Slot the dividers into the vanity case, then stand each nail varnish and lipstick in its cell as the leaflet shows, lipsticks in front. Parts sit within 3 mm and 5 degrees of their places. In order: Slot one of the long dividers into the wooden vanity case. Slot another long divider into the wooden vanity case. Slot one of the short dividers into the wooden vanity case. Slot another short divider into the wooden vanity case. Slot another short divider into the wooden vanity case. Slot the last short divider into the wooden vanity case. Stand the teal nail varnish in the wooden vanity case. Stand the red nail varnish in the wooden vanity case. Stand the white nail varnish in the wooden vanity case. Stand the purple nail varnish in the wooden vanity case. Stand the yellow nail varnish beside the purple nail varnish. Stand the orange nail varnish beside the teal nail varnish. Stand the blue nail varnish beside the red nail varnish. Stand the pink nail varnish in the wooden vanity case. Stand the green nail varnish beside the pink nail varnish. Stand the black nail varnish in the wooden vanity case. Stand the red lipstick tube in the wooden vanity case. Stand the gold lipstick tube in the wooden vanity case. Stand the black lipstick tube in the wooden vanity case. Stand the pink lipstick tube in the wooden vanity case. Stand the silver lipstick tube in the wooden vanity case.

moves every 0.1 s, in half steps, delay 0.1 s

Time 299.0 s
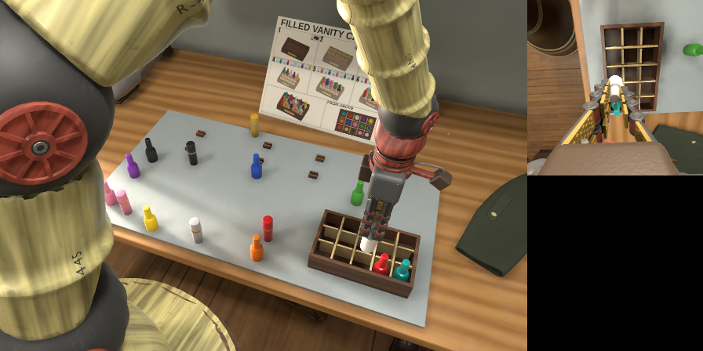C546 R552659371500600500535500594014e503506331

R496498500
hold
hold
hold
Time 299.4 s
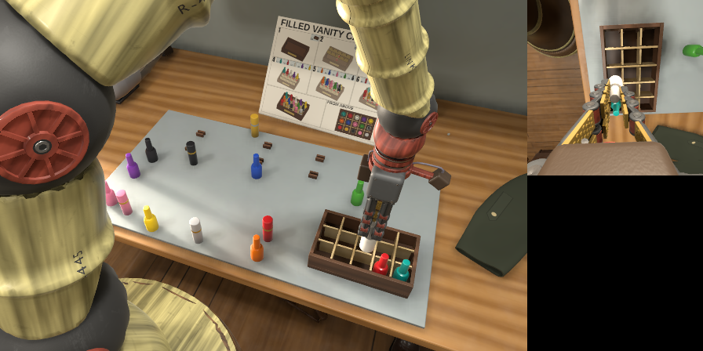C546 R551659372500600500535500594014e503506331

R497510497
R497526497
R494546498
R496560499
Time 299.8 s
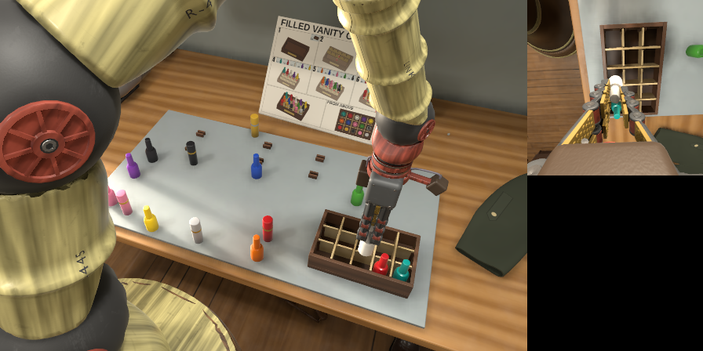C546 R551663371499600500535500594014e504508332

R496566499
R497562497
R497546497
R498530499
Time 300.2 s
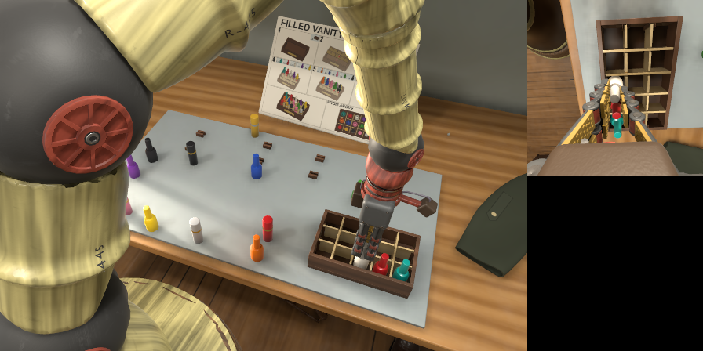C546 R551677371499600500535501594014e510516337

R498516499
R496506499500500500513
R496500499
hold
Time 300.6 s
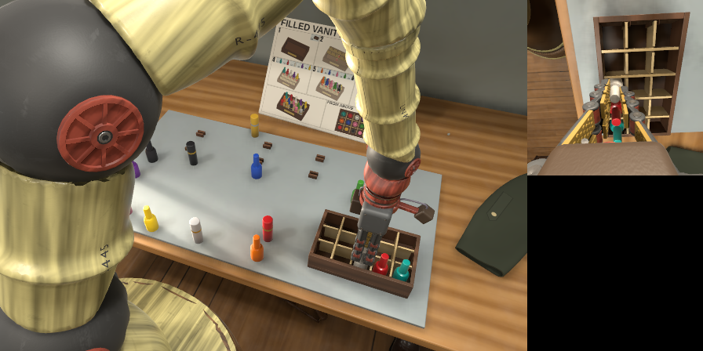C546 R551681371500600500535500594014e512520339

hold
hold
hold
hold
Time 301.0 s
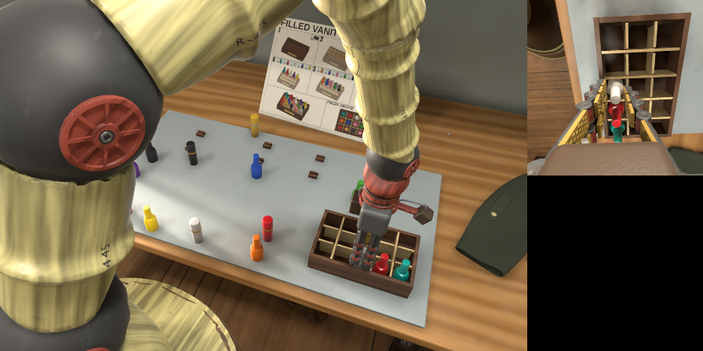C546 R551681371499600500535500594027e512520339

hold
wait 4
R496476499
R493456502
R471448514
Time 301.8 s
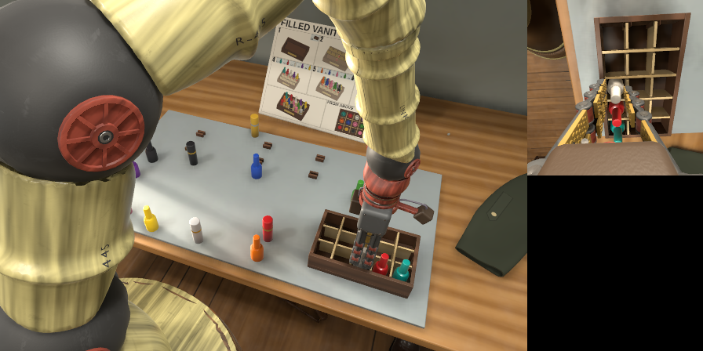C546 R551680371499600500535500594027e512519338

R442456527500500500509
R419472541
R407488549
R401498549
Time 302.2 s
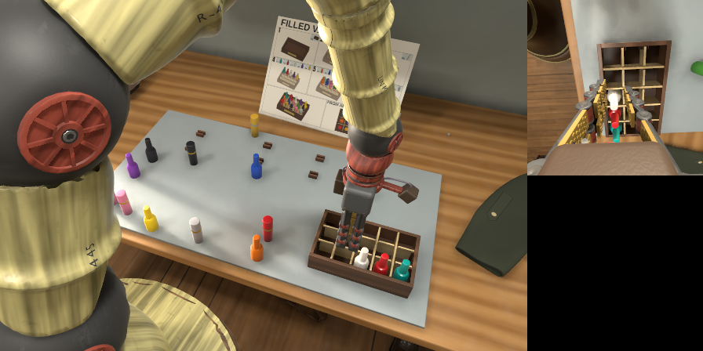C546 R541671377500600500535500594027e502512339

R403498550
R403498550
R403498550
R404498548
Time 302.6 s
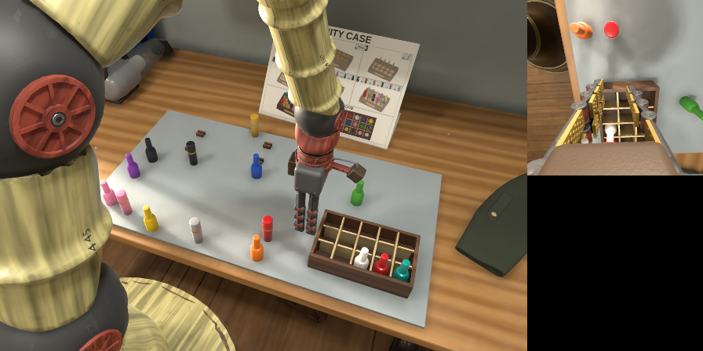C546 R520671388500600499535500594036e491511345

R404496548
R403496550
R403498550
R406498549
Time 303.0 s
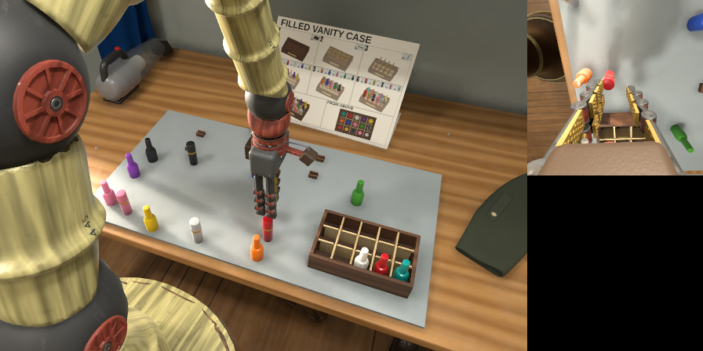C546 R500671399501600499535500594036e479510351

R406498549
R405498551
R403498550
R405496551
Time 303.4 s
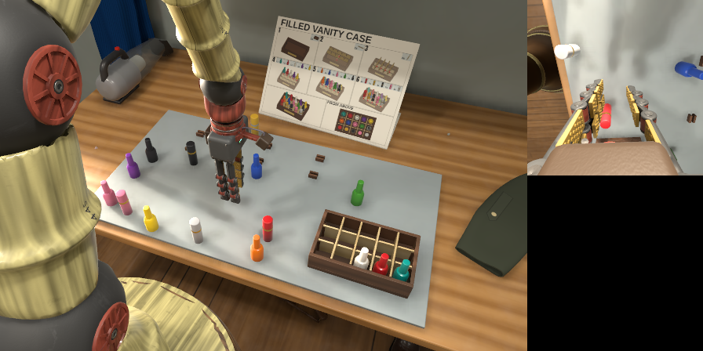C546 R482671408501600499535500594036e468512357

R406498549
R406498549
R406496549
R405496551
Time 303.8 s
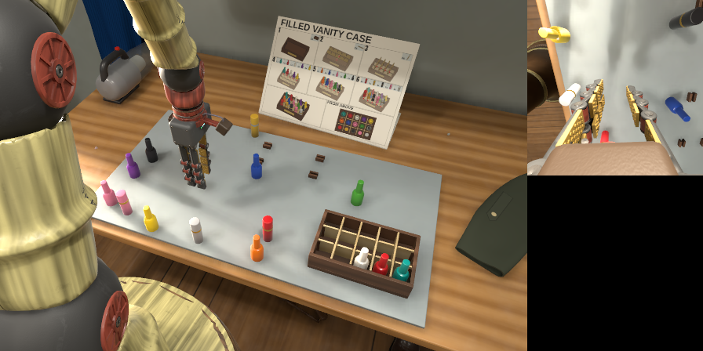C546 R459671420501600499535501594036e456514363

R406498549
R406498549
R406496549
R406496549
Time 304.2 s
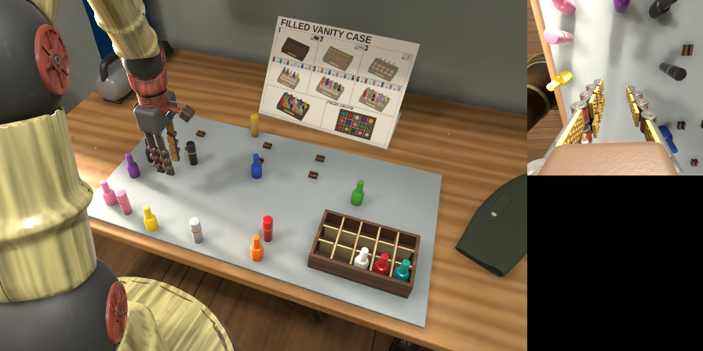C546 R438671431501600499535500594036e445518368

R406496549
R406498547
R413496545
R436500533
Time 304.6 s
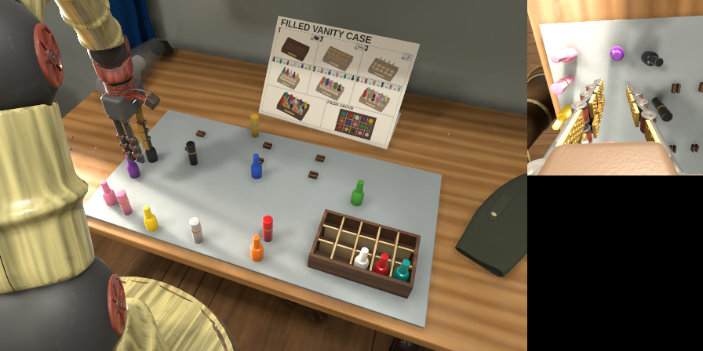C546 R418671442501600499535501594036e434525373

R460502521
R483502506
hold
hold
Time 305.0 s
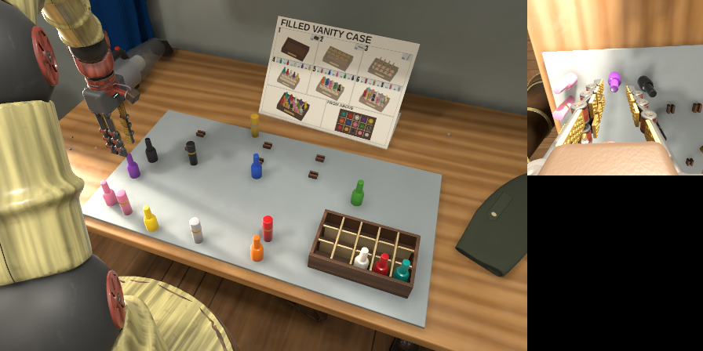C546 R408672447501600499535501594036e429529375

hold
hold
hold
R503496497
hold
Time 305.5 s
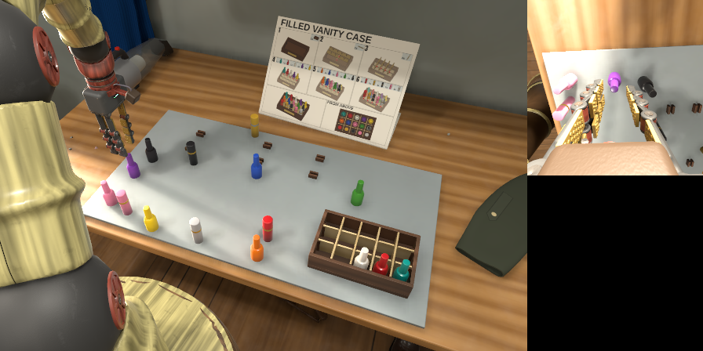C546 R408672447500600500535500594036e429529375

hold
hold
R502514494
R501532492
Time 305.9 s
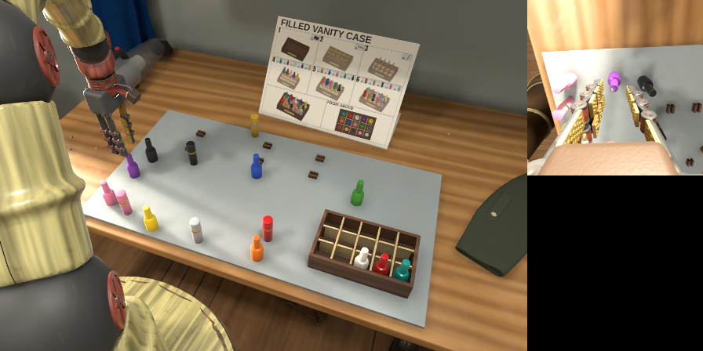C546 R408672447500600500535500594036e429529375

R501544492
R501542496502500501464
R501532496
R501516498
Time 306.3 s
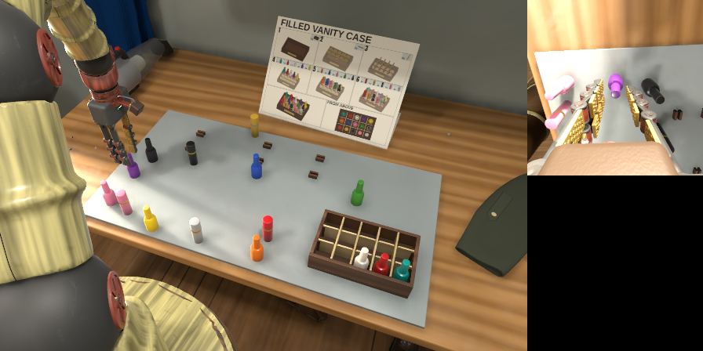C546 R408681446500600499535501594036e429534378

hold
R501498496500500500500
hold
hold
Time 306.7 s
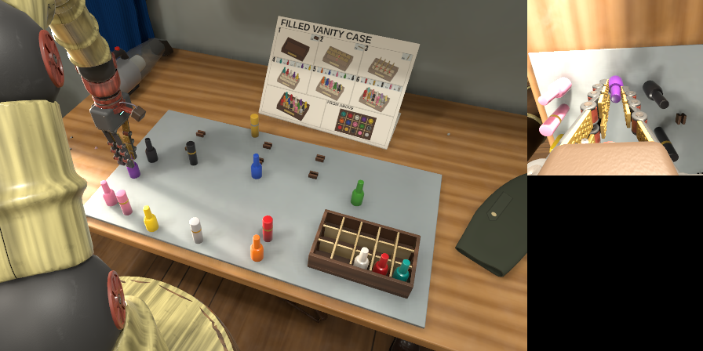C546 R408684446500600500535500594015e428536379

hold
hold
R501474496
R504450495
